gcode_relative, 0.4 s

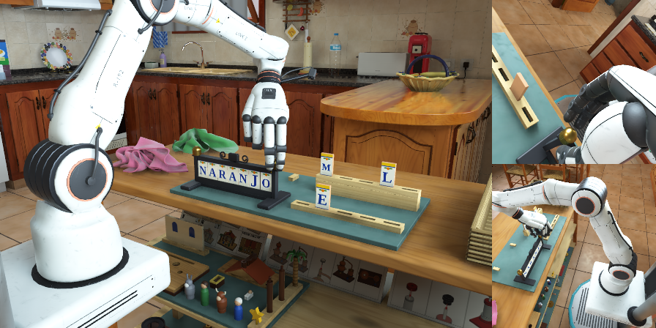R 543 -138 128, 1 1 -100, -89 -47 -1, 37, tips 21 37 177, 34 95 178, 9 96 178, -14 58 91, -30 56 81. Camera -350 -651 425, 79 54 -29, 56 -83 -1

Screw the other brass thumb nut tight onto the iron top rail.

G91 G1 X0.6 Y0.2 Z0.3 A-0.2 B0.2 C47.6 S36.8
M100 (ring) 0.0 0.0 1.9
M100 (little) -0.5 -0.1 2.6
